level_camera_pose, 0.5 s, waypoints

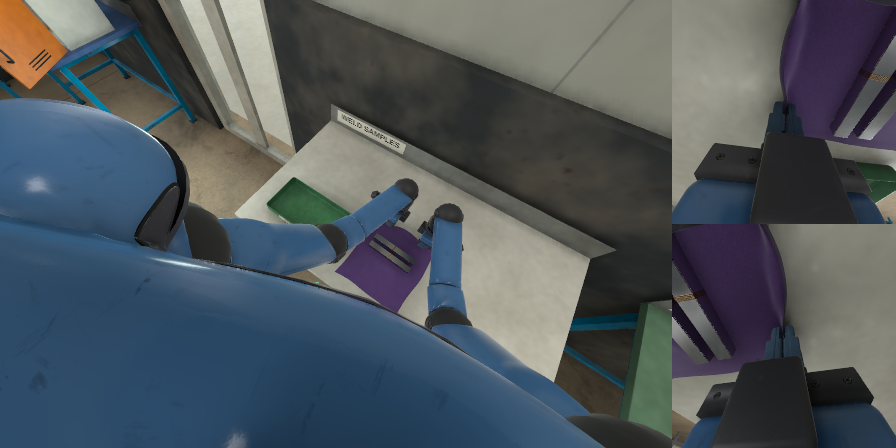R 327 848 323, 0 100 0, 62 0 78, 6. L 214 848 411, 0 100 0, -63 0 -78, 6. Base. Camera 861, 0 90 43, 100 0 0
R582712331500600500562500578006 L554712353500600500437500422006 B500500500

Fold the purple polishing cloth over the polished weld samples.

R581713330499600500563500578000 L552713352500600500437500422000
